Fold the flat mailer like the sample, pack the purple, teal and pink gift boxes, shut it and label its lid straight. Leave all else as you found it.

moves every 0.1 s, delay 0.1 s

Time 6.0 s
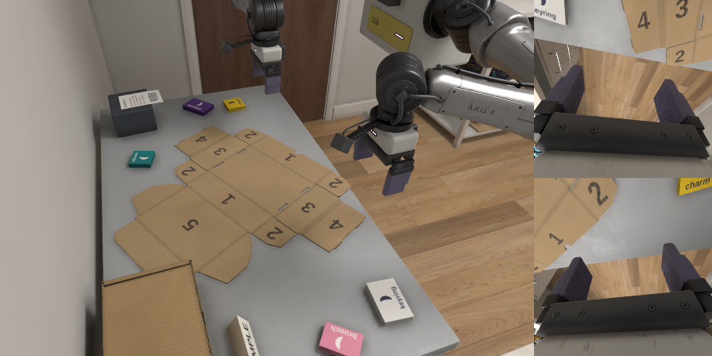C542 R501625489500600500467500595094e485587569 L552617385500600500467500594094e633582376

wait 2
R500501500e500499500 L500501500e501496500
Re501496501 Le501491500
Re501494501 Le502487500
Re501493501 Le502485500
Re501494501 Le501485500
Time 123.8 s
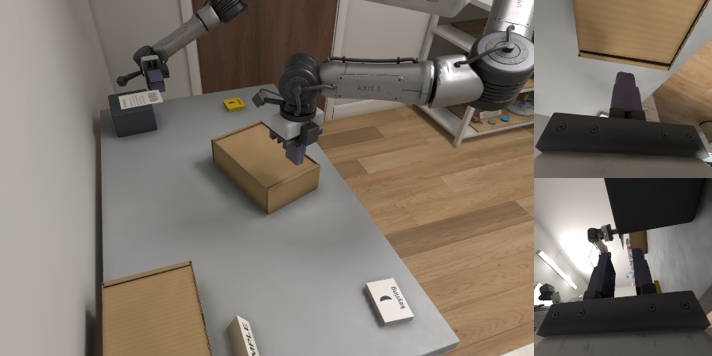C542 R420640513537500407500600500026e471599574 L516627409500600500580500559000e597574401

hold
hold
hold
R505500489e505506500
R509499478e509512498
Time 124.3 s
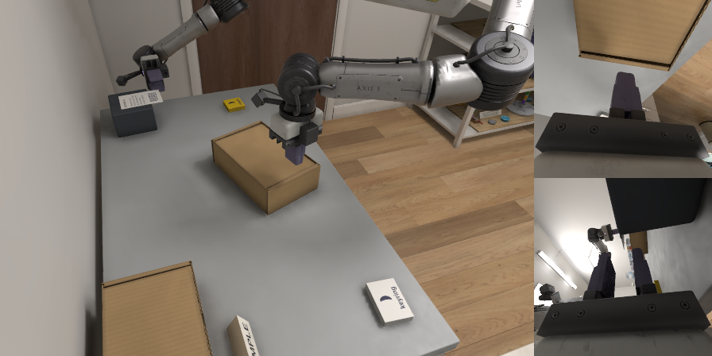C542 R420640513537500407500600500026e471599574 L516628409500600500580500559000e597574402

R511500475e510513496
R508500480e508511495
R504500489e505507497
Re502503499
R500500500
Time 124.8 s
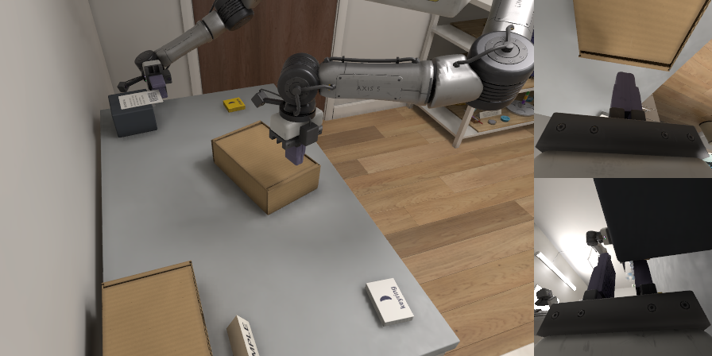C542 R424639503537500407500600500026e475604573 L516628409500600500580500559000e597574402

R500500500500500500474
hold
hold
hold
hold
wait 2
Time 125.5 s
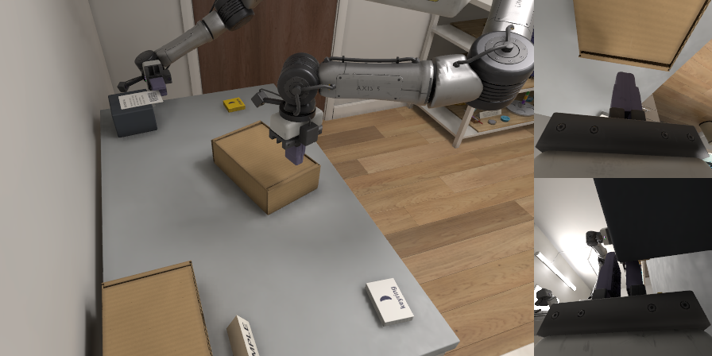C542 R424639503537500407500600500011e476604573 L516627409500600500580500559000e597574402

hold
hold
hold
R503484502e506501514 L489501507
R509467502500499500500e511499528 L478502514
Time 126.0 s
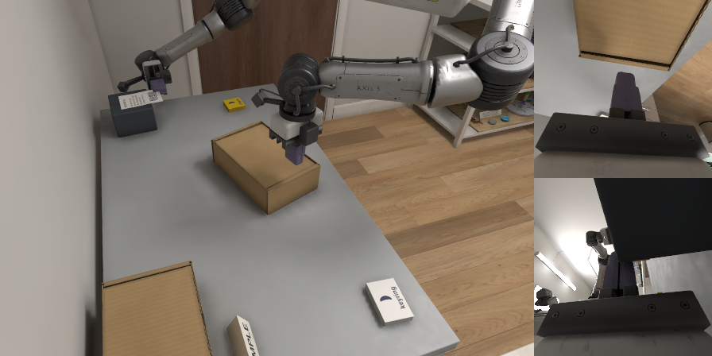C542 R424639503537500407500600500000e476604573 L516627409500600500580500559000e597574402

R525463495500498500500 L468502521
R541469482500497500500 L466503521
R553482469500495500500 L471502516
R557494462499494500500e515510506 L480501511
R558500460499494500500e514512499 L489500506
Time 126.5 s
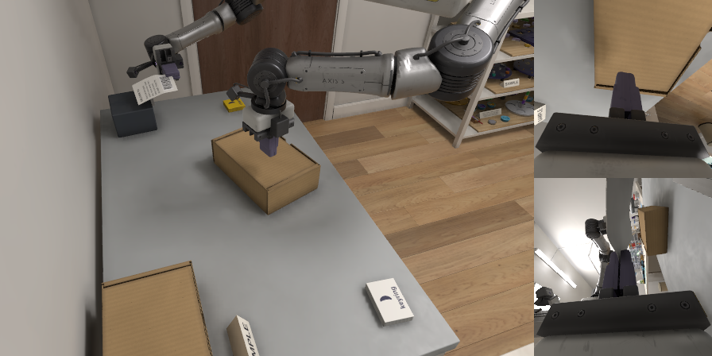C542 R439624497541501409500600501000e484605587 L501629418500600500580500559000e582574411

R559500460500494500500e513513494
R559500460500494500500e512514491
R559501459500494499500e510514487
R558500459499494500500e508515483
R557500460499494500500e508515480
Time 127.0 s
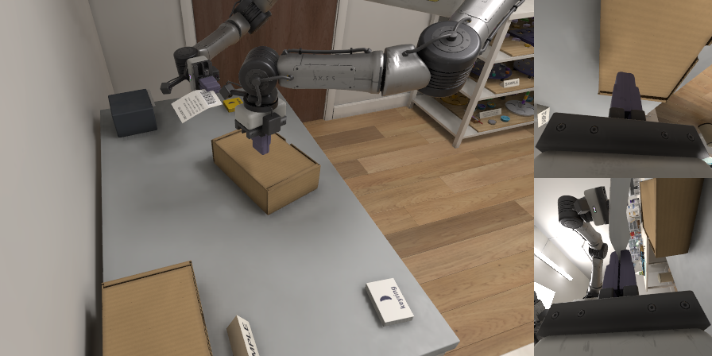C542 R467624478550501413500600501000e490612584 L498629420500600500580500559000e579574413

R557500461500495500500e508515477
R554500463500495500500e507513475
R543500470500496500500
R530500479500497500500
R516500489
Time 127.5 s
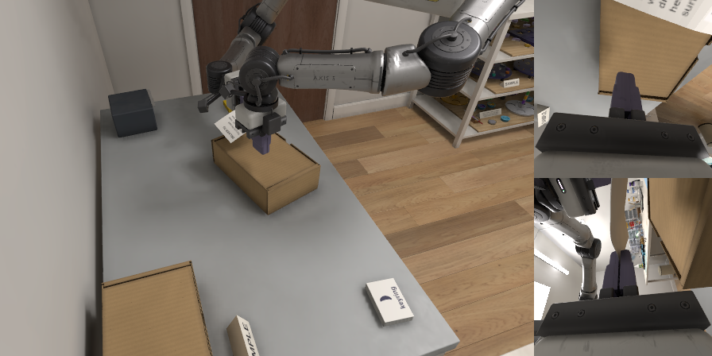C542 R498624456558500419500600500000e494619572 L498629419500600500580500559000e579574413

hold
hold
hold
R501509499 L490501513
R501517499 L480503527
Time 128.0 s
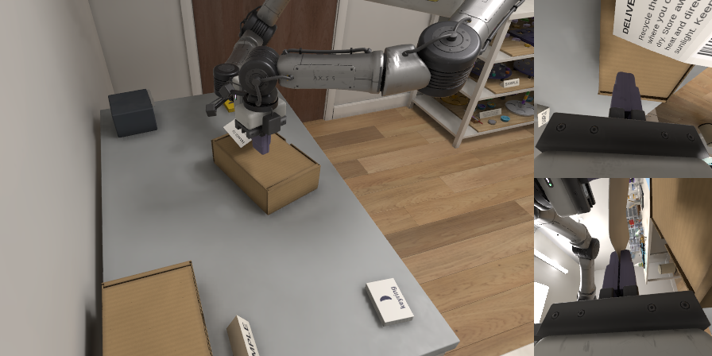C542 R502624454559500419500600500000e494620570 L498629420500600500580500559000e579574413

R501521501 L473508538e471500528
R500520501 L473514537
R501517500 L482519524
R501512500 L494524508
R501507500 L500522499
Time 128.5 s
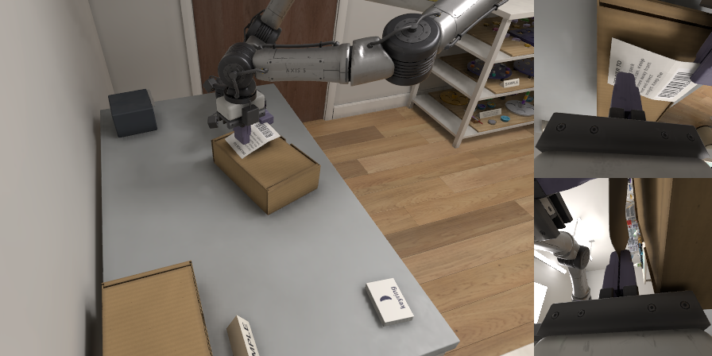C542 R502634454559500419500600500000e499623568 L487634435500600500580500559000e567575427

L500517499
L499509500
R500499500500500500510
R501499501500500500509
hold
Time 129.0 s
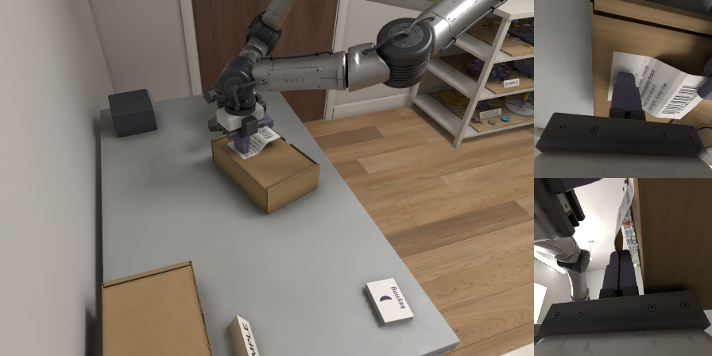C542 R502635453559500419500600500000e499623568 L487641435500600500580500559000e567578429

hold
hold
hold
R500500500
R500499500
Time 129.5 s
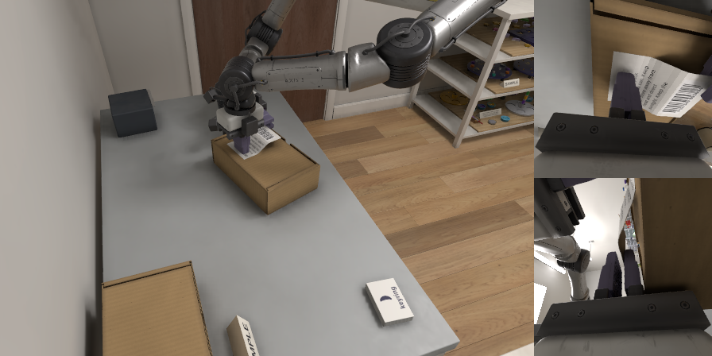C542 R502635454559500419500600500008e499623568 L487641435500600500580500559000e567578429

R499497502
R491497512
R482497525500500500540
R475489535500500500540
R474479536500500500540
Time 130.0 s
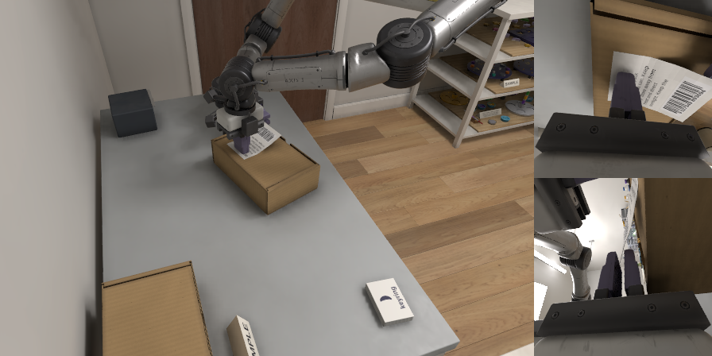C542 R499634458559500419500600500008e498621572 L487641435500600500580500559000e567578429

R478478529500500500537e486482526
R485483520 L500503501
R493490510 L501498501
R498496504 L503492503
L513490509
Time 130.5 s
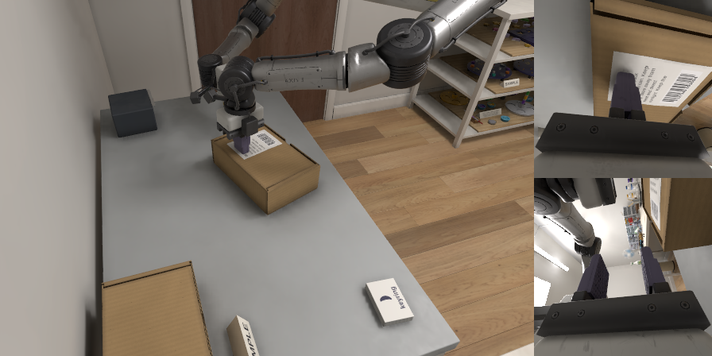C542 R489626471559500419500600500045e493614584 L487641435500600500580500559000e567578429

L523495515
L520505513
L509512507
L501511502
L499506500
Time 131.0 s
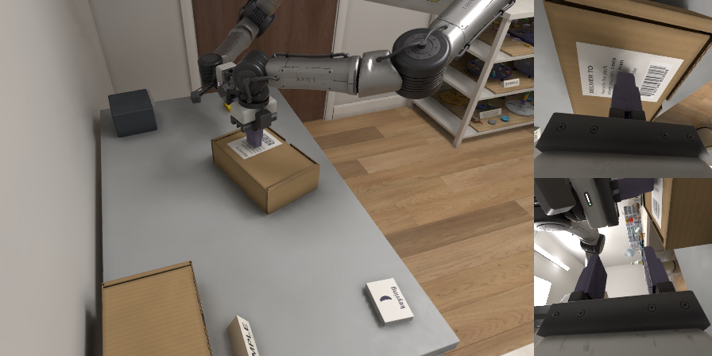C542 R489625472559500419500600500050e493614584 L494640440500600500580500559000e573581423

L500505500
L500503500
L501497500e500495497
L503490502
L514490510
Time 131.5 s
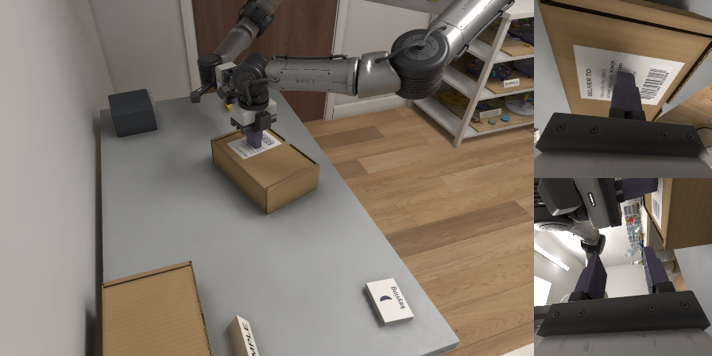C542 R489625472559500419500600500050e493614584 L494641440500600500580500560000e573581423

L524496517
L520506514
L509512507
L501511501
L500506500
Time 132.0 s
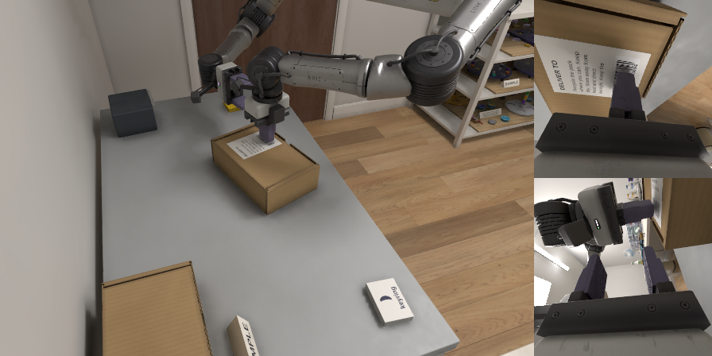C542 R489625472559500419500600500050e493614584 L502640446500600500580500559000e578583419

hold
L501501500
L501489499
L504474495500501499540
L514465482500501500540
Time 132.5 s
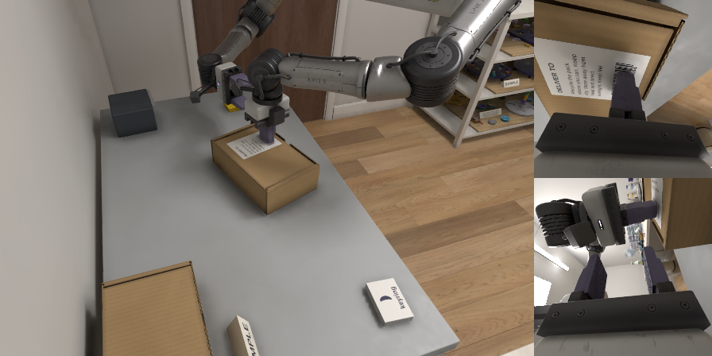C542 R489625472559500419500600500050e493614584 L502640446500600500580500559000e578582419

L526467468500500500540
L534473459500499500540
L534479460500500500540e536485469
L527485468501500499533
L518490478
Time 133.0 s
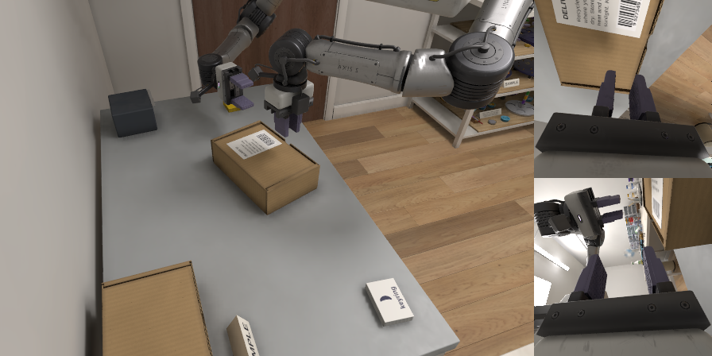C542 R489625472559500419500600500050e493614584 L515624430499600500581501559027e592575404

L509495489500500500500
hold
hold
hold
L500500500
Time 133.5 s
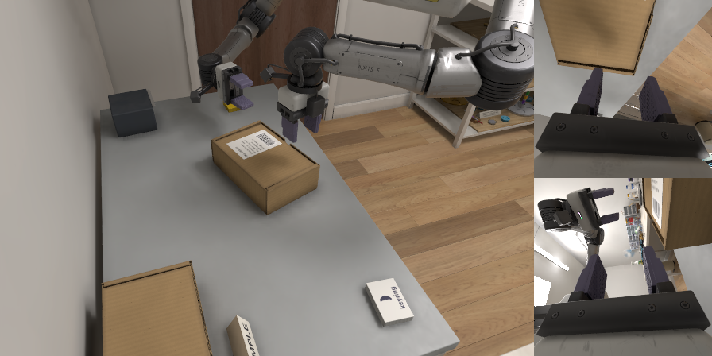C542 R489625472559500419500600500050e493614584 L520621424500600500581500559051e598573400

hold
hold
hold
hold
hold
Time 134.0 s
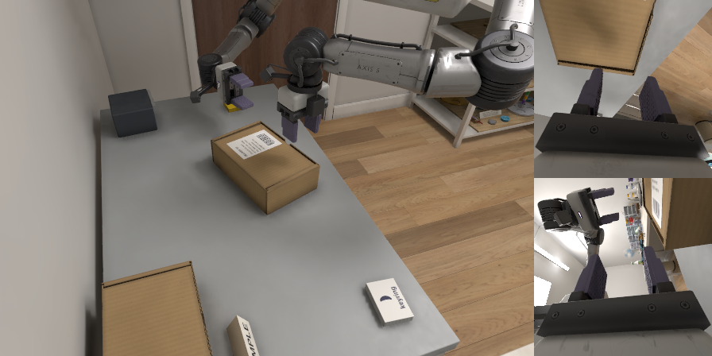C542 R489625472559500419500600500050e493614584 L520621424500600500581500559051e598573401

done
